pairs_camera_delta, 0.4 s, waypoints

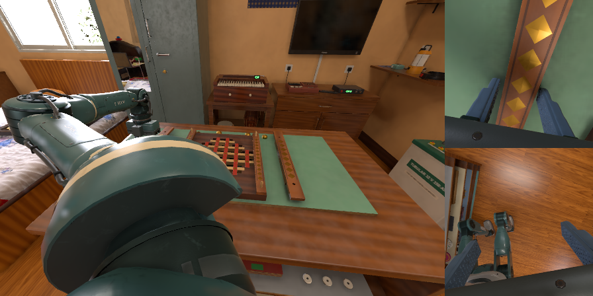R 427 219 -160, 0 82 57, 41 52 -75, 110. L -303 5 689, -2 88 48, 98 11 -17, 51. Base. Head 66 35. Camera 1230, 0 -82 -57

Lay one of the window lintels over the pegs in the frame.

R: position x=+0 y=-1 z=+0 | L: position x=+0 y=+1 z=+0 rotation rx=+0.5 ry=+0.0 rz=-0.3 grip=-20 | base forward=+0 left=+0 turn_left=+0.0
